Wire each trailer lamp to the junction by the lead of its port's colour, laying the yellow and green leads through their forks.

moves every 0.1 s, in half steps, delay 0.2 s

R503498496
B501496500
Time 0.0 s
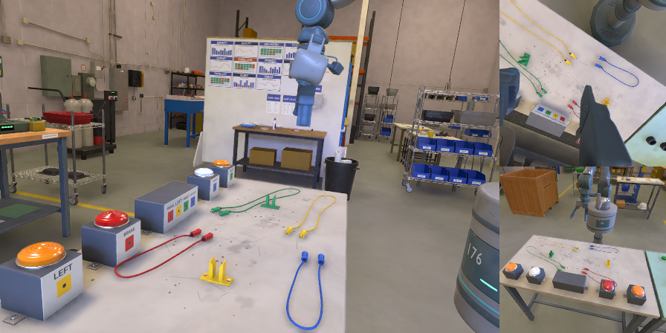C512 R531517453500600500496500400090e605406415

B505486500
B509471500
R499500507 B513458500
B516449500
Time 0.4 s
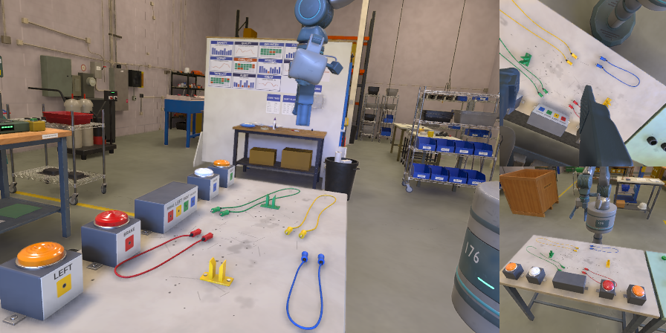C512 R531517456500600501496501400090e605406417

B519443500
B519441500
B518444500
B515451500
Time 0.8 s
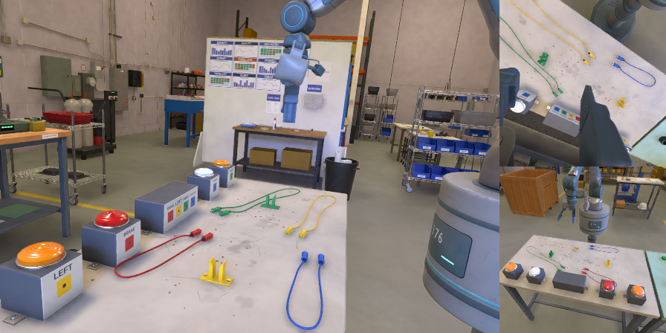C512 R524517479500600500496500400090e599406438

B512462500
B508475500
B504489500
R503496494
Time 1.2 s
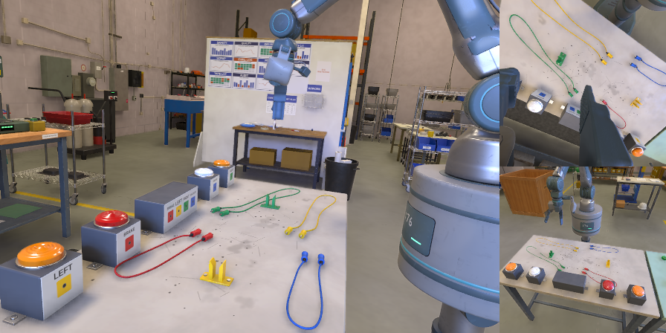C512 R519517499500600500496500400090e594406458

hold
hold
hold
hold
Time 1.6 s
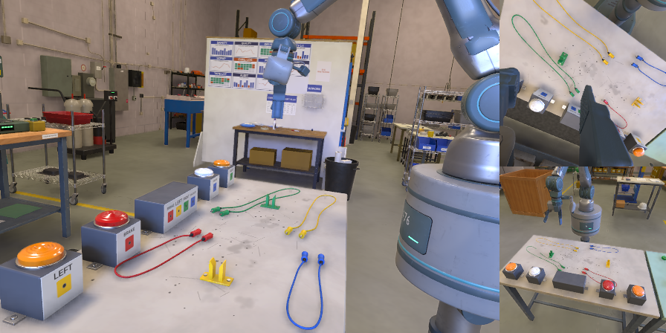C512 R519517499500600500496500400090e593406461

hold
hold
R493498499499494503460
R482500500497488506460
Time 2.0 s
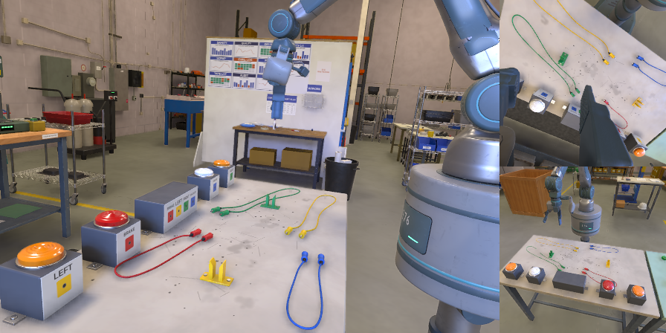C512 R519517500500600500496500400090e593406461

R470502502492480511460
R461500503490474515460
R454502504489470517460
R452502503489470517473
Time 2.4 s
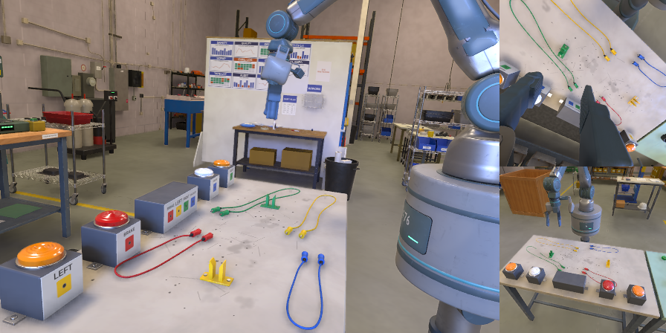C512 R514518500495600496506496400052e591407463

R453502500488470515500
R453502500485470515500
R451502501483468516500
R452502503482468514500
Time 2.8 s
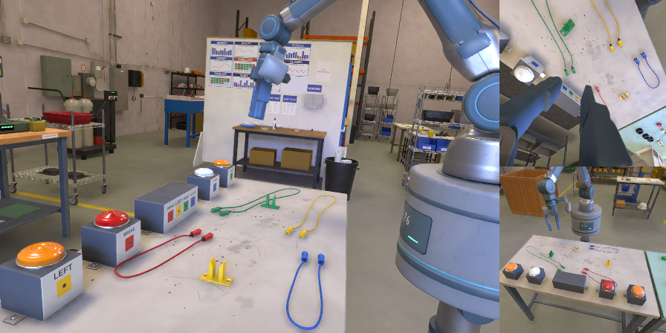C512 R504519501486598485529489405025e587411468

R452500503483470511500
R453502500483470511500
R453502500481470510500
R453500500480472508500
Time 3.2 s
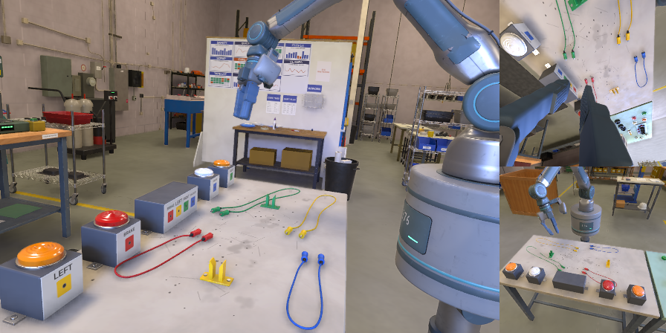C512 R493519502483594469551481416023e579419475

R454500502481472508500
R458500502481474508500
R469500501485480506500
R481500499490488503500
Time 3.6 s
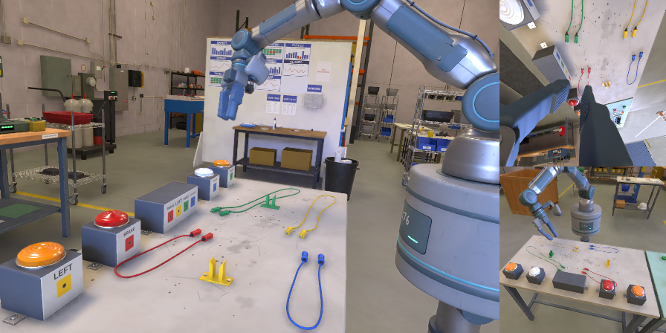C512 R482520502487587453569474432023e569433483

R493498495496494502500
R500496496
hold
hold
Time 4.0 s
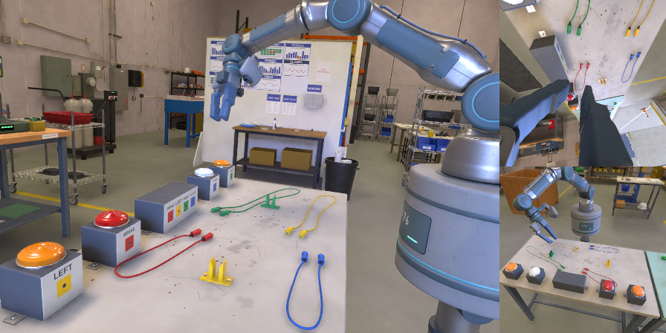C512 R478520502490584447575471440023e563443487

hold
hold
R504496495
hold
R504496495
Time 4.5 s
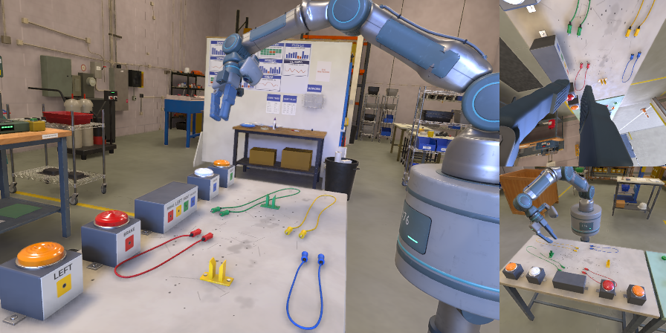C512 R478520503490584447574471440023e563443487

hold
R503496496
hold
R503498496
R503506496e493520504
R503516496e493532504
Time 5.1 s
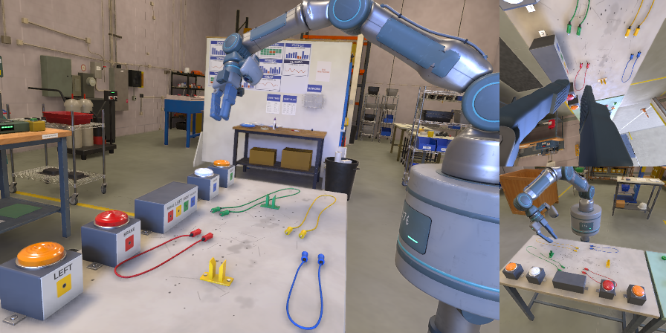C512 R479520502490584447574471440023e563442487

R504528498e495542503
R504534498e495548503
R504542498e495554503
R503550496e493560504
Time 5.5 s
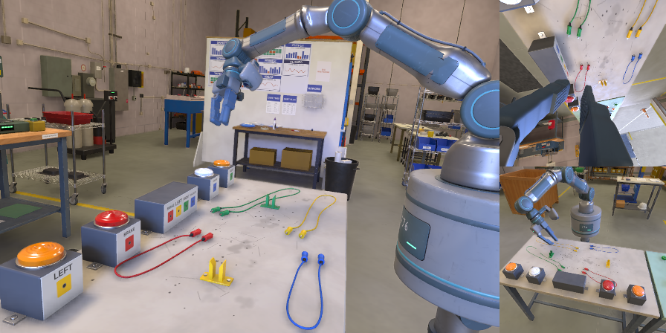C512 R479525502490584447574471440023e563446487

R503558496e491562505
R503552496e493558504
R503546496500500500500e495556503
R504540498e495554503
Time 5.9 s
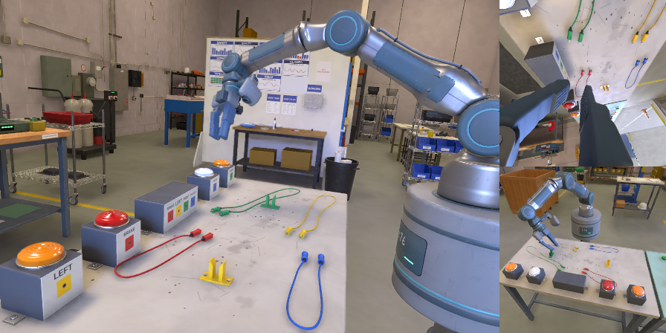C512 R479537502490584447574471440023e563457487

R504542498e495554503
R502538499e495552503
R501536497e495550503
R503536496e496548502
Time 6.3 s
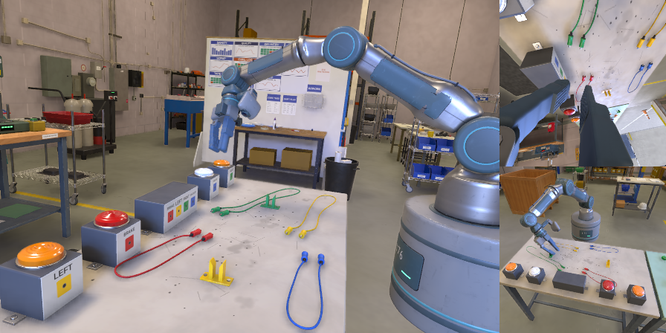C512 R479546502490584447574471440023e563466487

R503540496e496550502
R503542496e495552503
R501538497e495552503
R504538498e496550502
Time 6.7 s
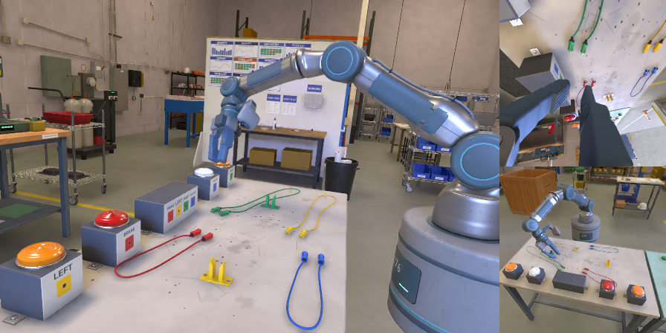C512 R479555502490584447574471440023e563475487

R504538498e496550502
R504540498e496552502
R501542497e495554503
R501540497e495552503
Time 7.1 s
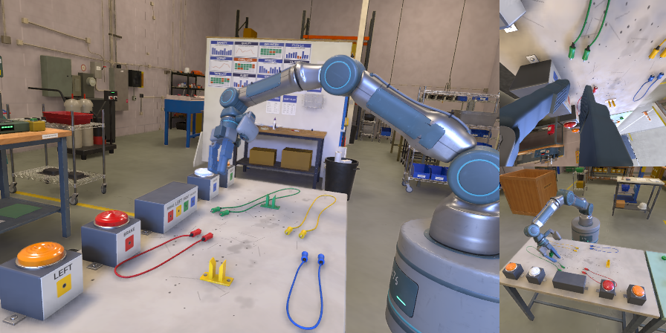C512 R479564502490584447574471440023e563484487

R503538496e496550502
R504540498e496552502
R504542498e496554502
R502536499e496552502
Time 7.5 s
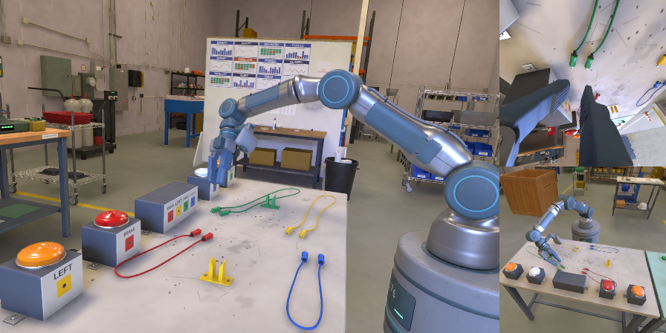C512 R479573502490584447574471440023e563493487

R501524497e498544501
R503514496e496530502
hold
hold
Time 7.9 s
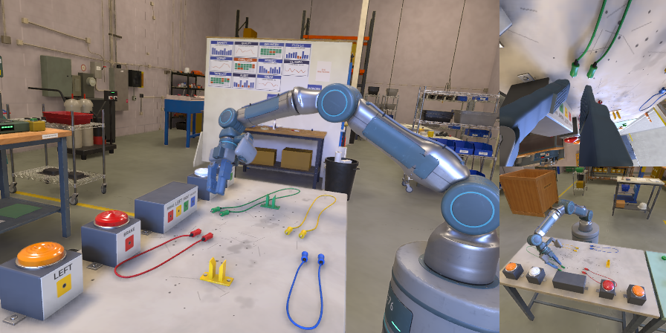C512 R479580502490584447574471440023e563502487

hold
hold
hold
R503512501
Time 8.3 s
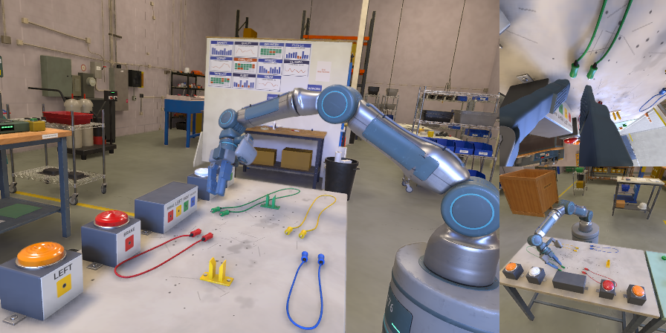C512 R479580502490584447574471440023e563503487

R504526503
R505540504
R504546503500500500495
R504542503
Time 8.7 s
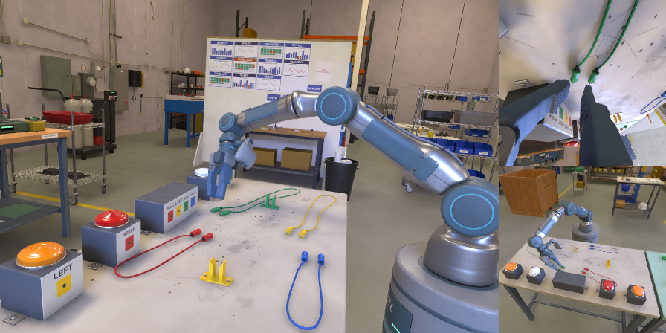C512 R479584503490584447574471440023e563504487

R501532502
R500520500
R501516497
hold
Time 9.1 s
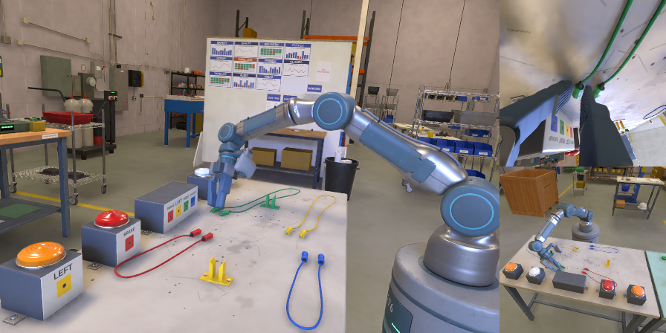C512 R479593504490584446574470440018e561508489

R503506496500500500483
hold
hold
hold
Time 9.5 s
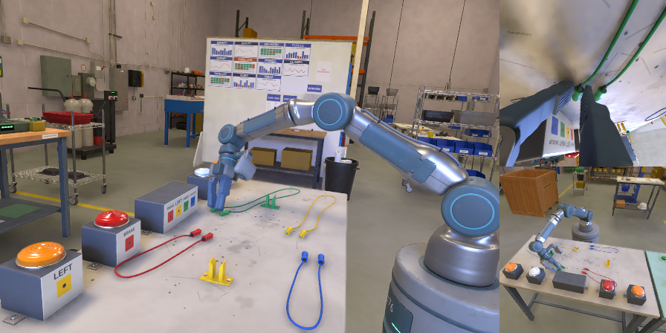C512 R479593504489584447575472440017e561509489

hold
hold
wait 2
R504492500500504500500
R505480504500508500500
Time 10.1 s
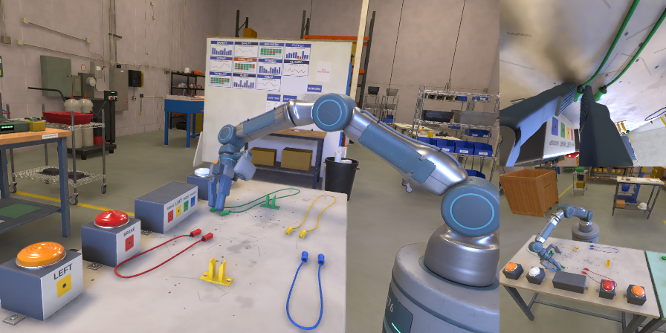C512 R479594504490584447574471440012e561509489

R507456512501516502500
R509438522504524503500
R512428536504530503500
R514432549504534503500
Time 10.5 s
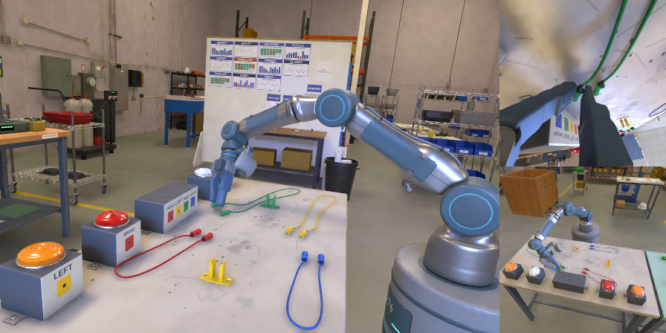C512 R479588506485584448569471434013e563506489

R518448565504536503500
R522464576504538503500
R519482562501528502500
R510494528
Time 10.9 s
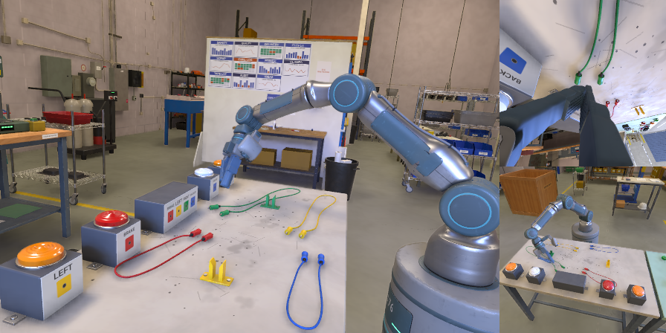C512 R482576518471585456551474418000e572495490

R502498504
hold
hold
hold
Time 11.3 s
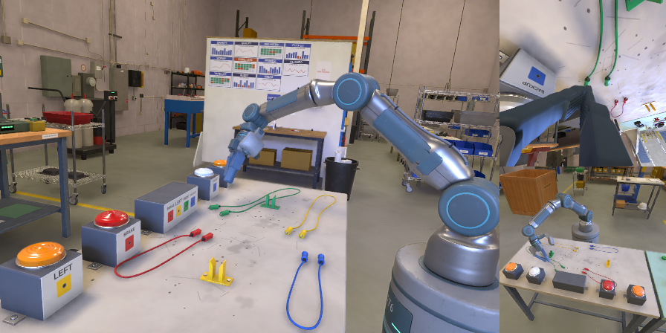C512 R484575524467585458544474414000e575494492

R498502488500498500522
R492506477500496500500
R484514461502492499500
R478520450503488501500
R475524443501486502500
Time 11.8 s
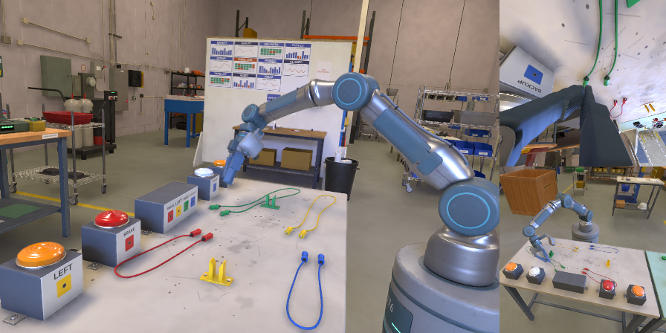C512 R483576522468585458545474414008e574494491

R477522447500488500500
R483516459502490499500
R490508473
R497502486
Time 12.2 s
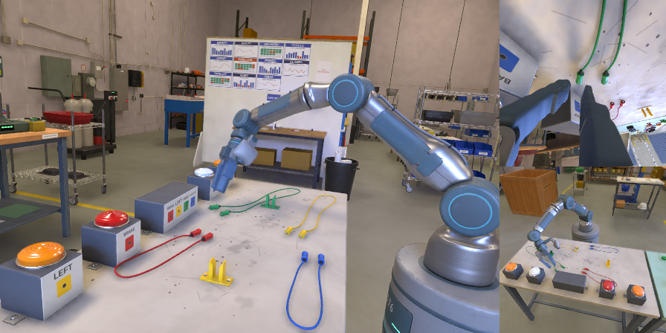C512 R478581512471585456552475418022e570496487

hold
hold
hold
R503504496501496502510
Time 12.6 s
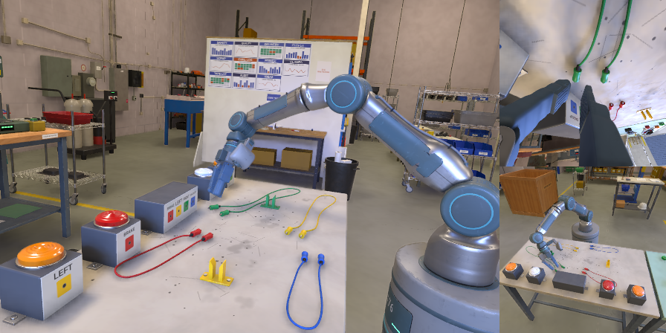C512 R476583508473585456554476419022e568496486

R503512492505494504500
R504522486508492507500
R505526484511492508500
R505530488507494505500
R503528494504496503500
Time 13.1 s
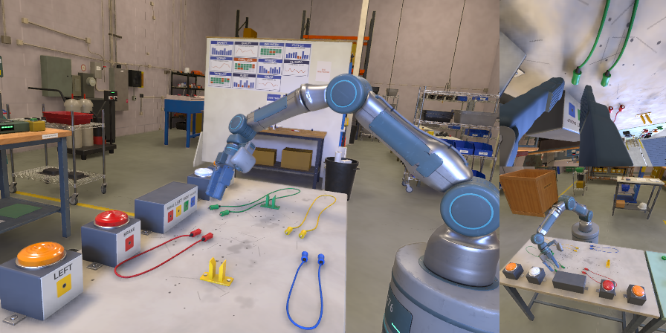C512 R476586507472586457558480421032e568495485

R501522497503498501500
R501514497500500500493
R503506496497500499500
R502500499495500496486
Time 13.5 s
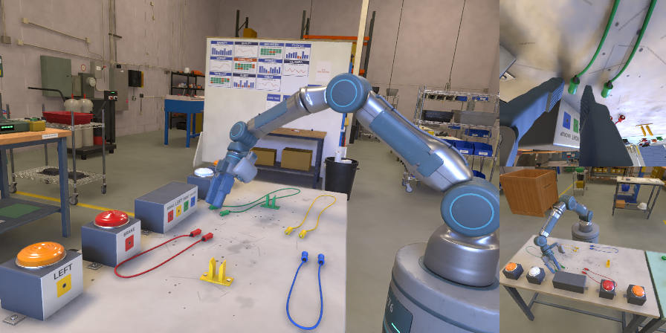C512 R477592506471587460561484422032e568496485

R501498497492500493500
R502498499489500492500
R508498503
R512498505
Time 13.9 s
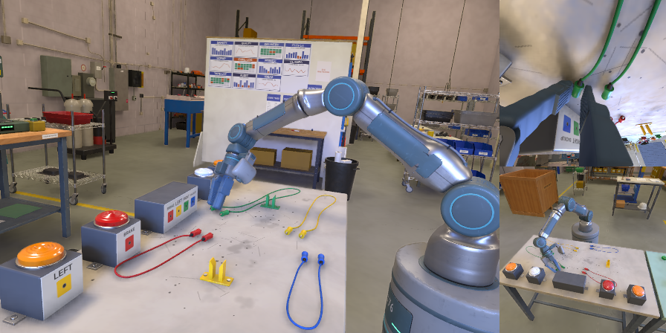C512 R476593506473586457560480423018e566498486

R510500502
R504504500
hold
hold
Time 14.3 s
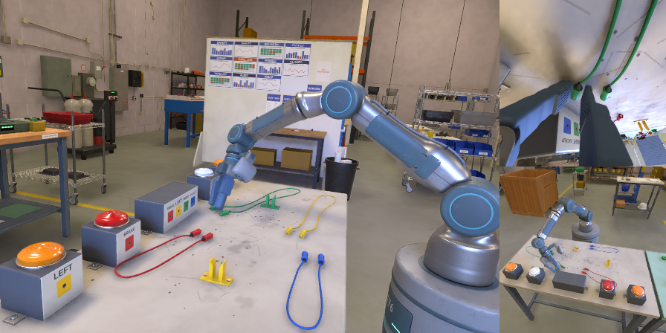C512 R478594507475585454560476424018e566500487

hold
R502502499500500500482
hold
hold
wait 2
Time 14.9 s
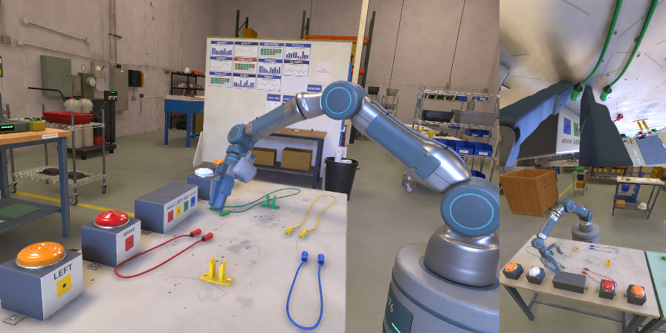C512 R478594507475585453560476424015e566500488

hold
R504490503502504499500
R505476509503508501500
R506454515501514502500
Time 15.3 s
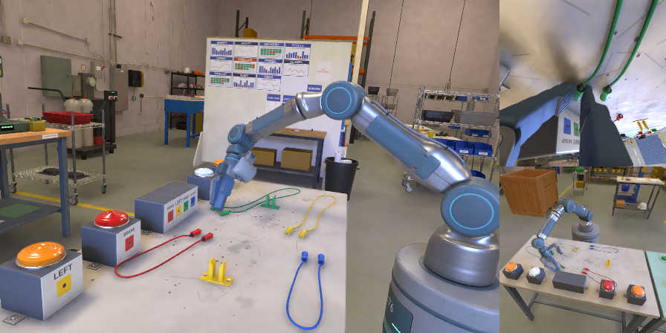C512 R478594507475585453560475424013e566500488

R510436524501520502500
R514426544503526501500
R520428564503532501500
R526448584503534501500
